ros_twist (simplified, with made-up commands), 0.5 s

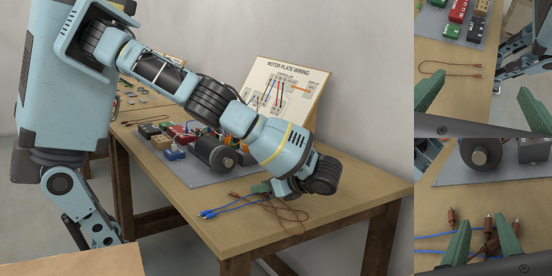R 363 -509 29, -23 85 -48, 97 25 -1, 33. L 212 380 251, 0 -70 -71, -100 -1 1, 99. Base. Camera -190 -1262 518, 43 83 -35, 89 -46 0

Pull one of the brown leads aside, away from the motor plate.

right_twist: {linear: {x: -0.012, y: -0.034, z: 0.040}, angular: {x: -0.42, y: 0.07, z: -0.76}}
right_gripper: {position: 0.022}
left_twist: {linear: {x: 0.000, y: 0.000, z: 0.000}, angular: {x: 0.00, y: 0.00, z: 0.00}}
left_gripper: {position: 0.099}
cmd_vel: {linear: {x: 0.000, y: 0.000}, angular: {z: 0.000}}
